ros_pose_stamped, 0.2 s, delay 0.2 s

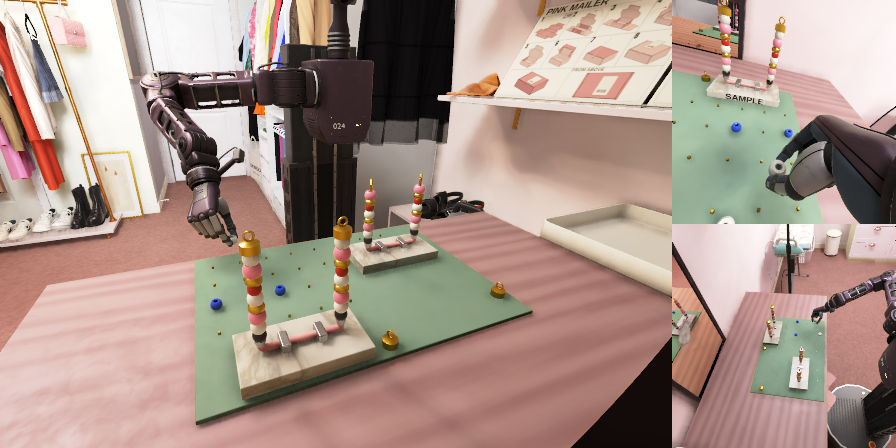R 387 -388 81, 19 37 -91, 89 -45 0, 8, tips 13 23 105, 13 52 106, 5 37 57, -8 35 51, -18 34 46. Base. Camera 992 -435 370, -83 38 -41, 41 91 1
pose: {position: {x: 0.3869, y: -0.3883, z: 0.0815}, orientation: {x: -0.832, y: -0.514, z: -0.181, w: 0.110}}
gripper: {position: 0.0085}
thumb: {thumb_x: 0.0126, thumb_y: 0.0234, thumb_z: 0.1050}
index: {index_x: 0.0132, index_y: 0.0521, index_z: 0.1058}
middle: {middle_x: 0.0055, middle_y: 0.0368, middle_z: 0.0572}
ring: {ring_x: -0.0082, ring_y: 0.0346, ring_z: 0.0511}
little: {little_x: -0.0181, little_y: 0.0338, little_z: 0.0463}
base: {forward: 0.0000, left: 0.0000, turn_left: 0.000}

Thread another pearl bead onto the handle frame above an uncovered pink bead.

pose: {position: {x: 0.4116, y: -0.3047, z: 0.1327}, orientation: {x: -0.806, y: -0.551, z: -0.178, w: 0.121}}
gripper: {position: 0.0000}
thumb: {thumb_x: 0.0146, thumb_y: 0.0337, thumb_z: 0.1018}
index: {index_x: 0.0148, index_y: 0.0421, index_z: 0.1028}
middle: {middle_x: 0.0055, middle_y: 0.0368, middle_z: 0.0552}
ring: {ring_x: -0.0082, ring_y: 0.0356, ring_z: 0.0489}
little: {little_x: -0.0181, little_y: 0.0338, little_z: 0.0443}
base: {forward: -0.0001, left: 0.0000, turn_left: 0.000}
